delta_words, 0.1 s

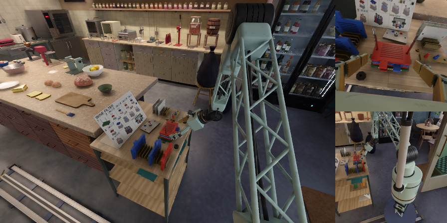R 58 744 776, -67 69 28, 39 0 92, 165. Base. Head -16 37. Camera 1666, 0 60 80, 100 0 0

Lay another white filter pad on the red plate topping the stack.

R right 2 up 9 tipaway 0 close 1 E501500
